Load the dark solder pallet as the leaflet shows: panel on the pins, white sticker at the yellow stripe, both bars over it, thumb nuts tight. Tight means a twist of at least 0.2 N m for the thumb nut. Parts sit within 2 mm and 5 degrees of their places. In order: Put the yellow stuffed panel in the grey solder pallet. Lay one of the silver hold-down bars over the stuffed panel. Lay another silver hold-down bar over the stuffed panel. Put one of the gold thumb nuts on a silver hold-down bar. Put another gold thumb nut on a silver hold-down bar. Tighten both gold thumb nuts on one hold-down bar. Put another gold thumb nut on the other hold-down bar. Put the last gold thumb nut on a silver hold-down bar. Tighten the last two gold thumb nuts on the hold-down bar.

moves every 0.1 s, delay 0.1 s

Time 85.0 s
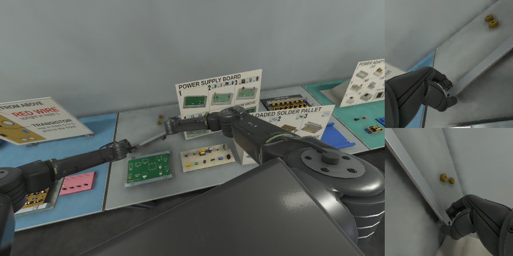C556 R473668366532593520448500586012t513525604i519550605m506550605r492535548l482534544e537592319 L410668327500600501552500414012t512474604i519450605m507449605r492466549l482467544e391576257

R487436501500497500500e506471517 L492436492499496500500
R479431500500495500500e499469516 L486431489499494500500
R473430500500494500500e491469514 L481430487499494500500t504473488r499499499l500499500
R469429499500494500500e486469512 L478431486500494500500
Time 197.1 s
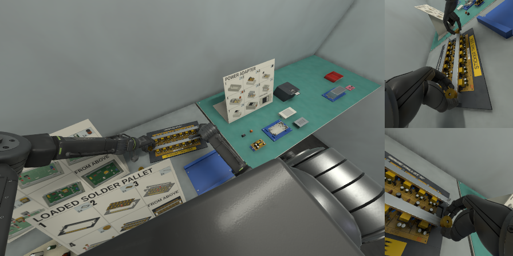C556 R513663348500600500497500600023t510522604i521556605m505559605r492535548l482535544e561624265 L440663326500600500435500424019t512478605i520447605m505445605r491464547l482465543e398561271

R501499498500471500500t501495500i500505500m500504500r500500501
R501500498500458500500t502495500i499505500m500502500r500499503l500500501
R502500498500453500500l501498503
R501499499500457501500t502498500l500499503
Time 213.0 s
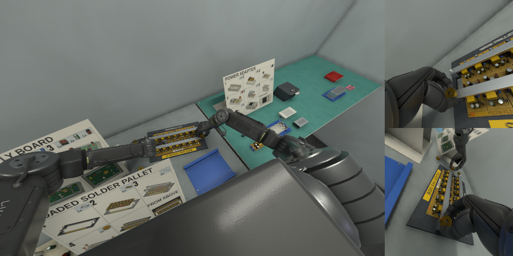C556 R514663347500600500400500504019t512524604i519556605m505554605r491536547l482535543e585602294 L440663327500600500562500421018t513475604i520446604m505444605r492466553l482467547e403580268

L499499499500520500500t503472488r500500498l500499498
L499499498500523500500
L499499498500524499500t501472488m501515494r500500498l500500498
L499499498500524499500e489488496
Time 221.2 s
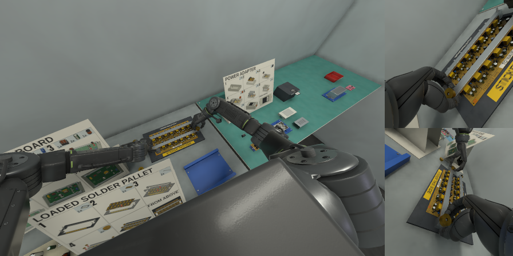C556 R508663361500600500402500482028t513519604i520561605m506559604r491536548l482535543e569602307 L440663326500600500524500403025t516478604i521442605m505438605r492464547l482465543e397574265

Ri500499500l500500503 Lt498503501m501501500r500501505
Rr500500502l500500502 Lm501503500r500500503l500500502
Ri500499500r500500502l501500501 Lt499500500r500500502l501500501
Rl501500501 Ll501500501
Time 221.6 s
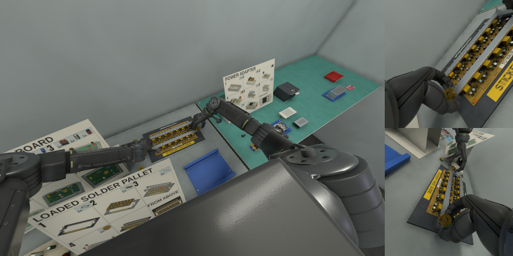C556 R508663361500600500402500482034t513516604i520563605m505563605r491534552l481534547e569602307 L440663326500600500524500403035t514484605i520438606m505436605r492466553l482467548e397574265

Rr500500502l500500501
Rl500500501 Lr500500501l500500501
R500499499r500500501 Ll500500501
Rr500500501 Lr500501501
R499499498 L498500499500496500500
R497499497l501500501 L496500500500488500500
R497499496 L495500500500478500500
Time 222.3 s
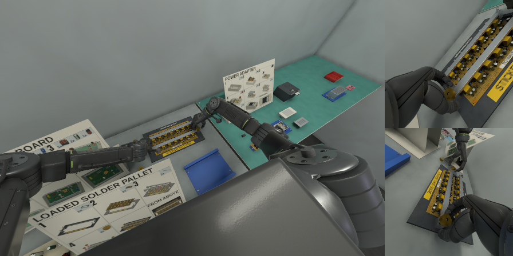C556 R508663361500600500402500482034t513516604i520563605m505563605r492534555l482533549e569602307 L440663326500600500524500403034t513484605i520438606m506437605r492466555l482467550e397574265

Rl500499501 L497500500500469500500e514513507
L498499499500465500500
L500500499500466500500
L500499499500473501500
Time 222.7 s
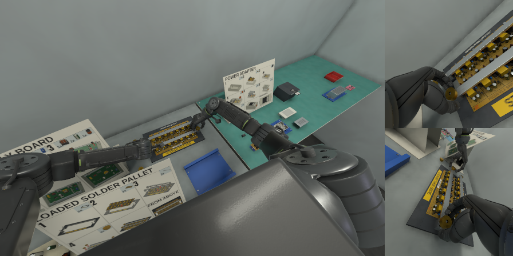C556 R507662360500600500402500482034t513516604i520563605m505563605r492534555l482533550e569602307 L439663326500600500553500415034t513484605i520438606m506437605r492467556l482467550e400577267

hold
hold
hold
Rt500505500i500495500m500494500 Lt500494500i500507500m500506500
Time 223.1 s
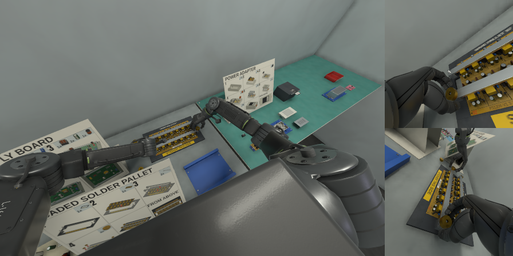C556 R507662360500600500402500482034t513516604i520563605m505563605r492534555l482532550e569602306 L439662326500600500568500427034t513484605i520438606m506438605r492467556l482467550e403580268

Rt500510500i500489500m500489500 Lt500489500i500512500m500511500
Rt500511500i500488500m500488500 Lt500488500i500509500m500511500
Rt500502500i500498500m500498499 Lt500493499i499504499m500503499r500500499
Rt501513496i499495498m500496497r500500498l501501498 Lt501483494i498508497m499507496r500500498l500500498
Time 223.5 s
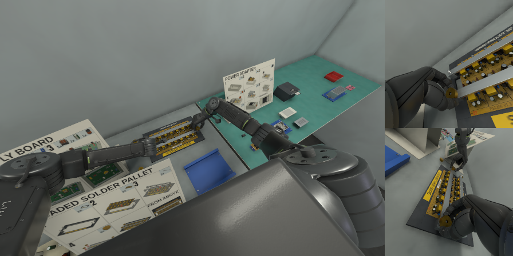C556 R507662360500600500402500482020t513522605i521555606m505554606r492534555l482532550e569602306 L439662326499600500568500427020t513477605i521445606m506444606r492467556l482467550e404580268

Rt503524490i498490495m500491494 Lt503472488i497513495m499513493r500500497
Rt503528487i498486494m500488494r500500498l501500498 Lt503472487i498514494m499514493l501500498
R499499498t503526489r500500498l500500498 Lt503471487i498517494m499516493r500500498l501499498
Rt503527489i497483495m499486495r500500498 Li498516494r500500498
Rm499487495r500500498l501500498 Lr500500498l500500498
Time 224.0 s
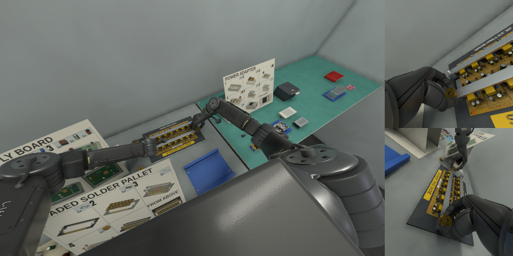C556 R507663360500600500402500482018t513525603i521556605m506554604r492534553l482533548e569602306 L439663326499600500568500427017t513475604i520447605m505444605r492467552l482467547e403580268

Rt503528488r500500498l501501498 Li497515495r500500498l500500498
hold
Rr500500498l500500498 Lr500500498l500500498
hold
Rr500501498l500500498
Li497515494r500499499l500499499
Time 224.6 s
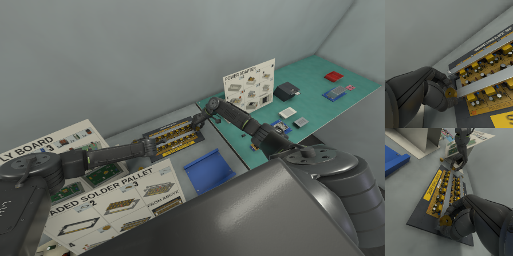C556 R507663360500600500402500482018t513524604i519555605m505554605r492535549l482534544e569602306 L439663326499600500568500427017t513475604i520447605m504444605r492467549l482466544e404581268

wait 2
Rr500501499l500501500 L500499499500507500500
L500499498500515499500r500499499e492492498
L499499499500522499500
L499499499500525500500
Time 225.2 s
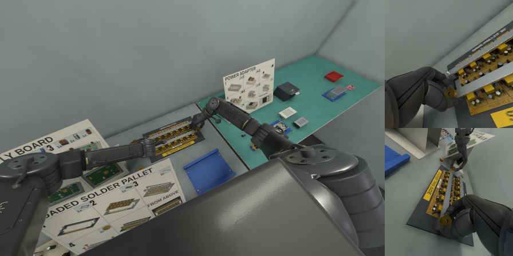C556 R507663360500600500402500482018t513524604i519555605m505554605r492536548l482535543e569602306 L439663326499600500564500423017t513475604i519447605m504445605r492466548l482465543e403580268

L500499499500526500500
L500499499500525500500t500470487m501514494r499499500
L500499498500518500500
Lt496470487m501512495
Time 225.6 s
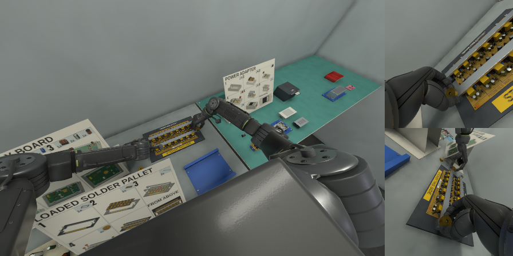C556 R507662360500600500402500482018t513524604i519555605m505553604r492536548l482535543e569602307 L439663326499600500539500408016t518475604i519446605m504447605r492465547l482465543e399577266

L501499499501505500500
L501499499t493471487i499517494
hold
hold
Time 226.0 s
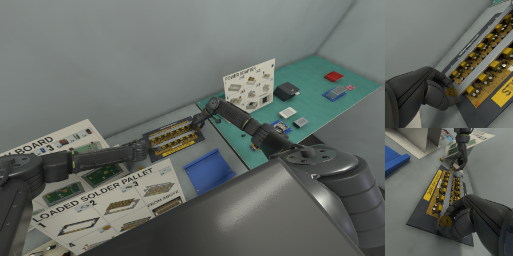C556 R507662360500600500402500482018t512524604i519555605m505553604r492536548l482535543e569602306 L439663326499600500533500406016t519475604i520446605m505447605r491464547l482465543e397576265

Lt497478492i497512496m500509496
Lt497492498i498504499m500503499
Rm499489495 Lt500501500i500499500m500499500
Lt500501500i500499500m500499500
Lt500501500i500498500m500498500
Lt499502500i500498500m500498500
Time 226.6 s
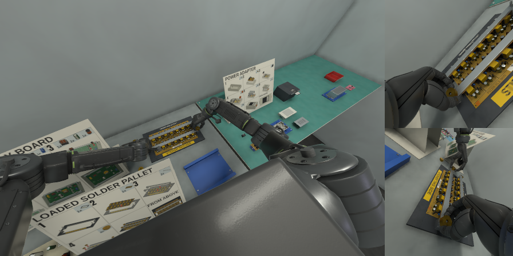C556 R507662360500600500402500482018t512524604i519555605m504553604r492536548l482535543e569602306 L439662326500600501533501406020t519477605i521444606m505445605r491464547l482465543e397576265

Lt498506500i500495500m500495500r500501501l500500501
Lt496507500i500494500m501492500r500501504l501502502
Lt496505500m501495500r500501503l500501504
Lt496502500r500501506l500501503
hold
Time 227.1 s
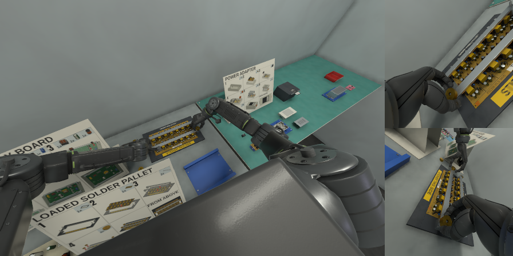C556 R507662360500600500402500482018t512524604i519555605m504553604r492536548l482535543e569602306 L439662326500600501533501406033t516483605i520438606m505437605r491465550l482467545e397576265

Lt498500500l500500501
Lr500500502l501500501
Ll501500501
Ll500500501
Ri499484494m501490496 Ll500500501
Ll500500501
Ll500500501
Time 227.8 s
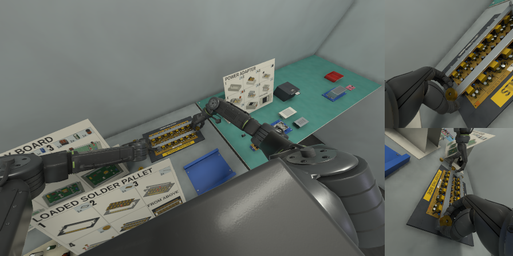C556 R507662360500600500402500482018t512524604i520555605m504553605r492536548l482535543e569602306 L439662326500600501533501406034t513484605i520437606m506437605r491466556l482467548e397576265

hold
L500499499500499500500l501500501
L500499498500492500500e504499504
L500500498500484499500
L500500498500477499500
L501500498500472500500
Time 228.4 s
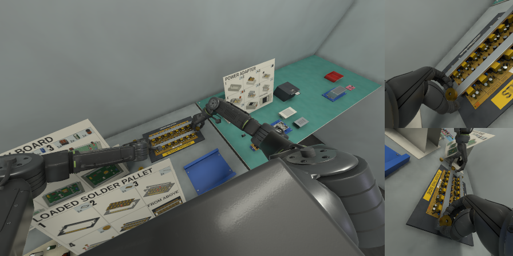C556 R507662360500600500402500482018t512524604i521555605m505554605r492536548l482535543e569602306 L439662326500600501538501408034t513484605i520437606m506437605r491466556l482467550e398576266

L501500498500471500500
L500499499500473501500e516511508
L500499499500481500500
L500499499500489500500
